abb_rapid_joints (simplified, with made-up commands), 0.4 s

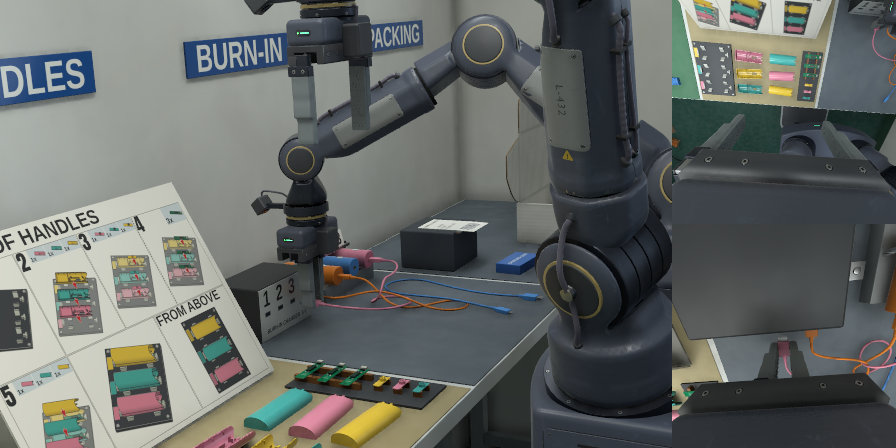R joints -19 58 -2 66 -19 64 27, 580 -47 51, -1 0 -100, 1 -100 0, 15. L joints -17 -1 0 87 -19 99 15, 354 241 360, 0 0 -100, 0 -100 0, 110. Torso joints 467. Base. Camera -200 1194 488, 50 -84 -21, -87 -49 -6
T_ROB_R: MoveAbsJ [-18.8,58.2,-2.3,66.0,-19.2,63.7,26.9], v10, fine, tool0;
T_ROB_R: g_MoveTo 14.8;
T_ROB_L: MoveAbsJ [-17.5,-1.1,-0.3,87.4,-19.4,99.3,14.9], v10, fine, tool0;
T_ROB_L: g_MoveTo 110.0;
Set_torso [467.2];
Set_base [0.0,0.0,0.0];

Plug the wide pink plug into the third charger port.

T_ROB_R: MoveAbsJ [-18.4,59.2,-2.3,64.1,-19.2,64.2,26.3], v20, fine, tool0;
T_ROB_R: g_MoveTo 0.3;
Set_base [-0.1,0.0,0.0];
